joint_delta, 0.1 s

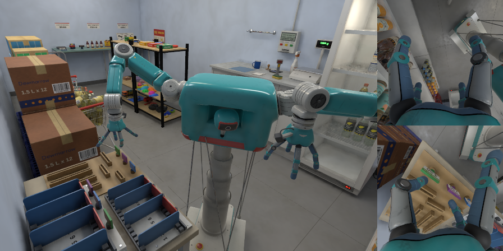R joints 44 125 -69 135 99 -54 -28, 234 -486 924, 0 0 -100, 62 78 0, 60, tips 0 -39 123, 93 0 111, 0 34 123, -96 0 109. L joints 92 72 -64 116 -70 98 -24, 388 251 1091, 0 0 -100, 0 -100 0, 126, tips 0 73 123, 73 0 123, 0 -73 123, -73 0 123. Torso joints 433. Base. Camera 1020 93 1485, -86 -24 -45, -29 96 3

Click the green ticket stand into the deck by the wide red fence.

R506524448484506530401502t500500500i503500497m500504501r500500500 L502500501499502502500500 T498
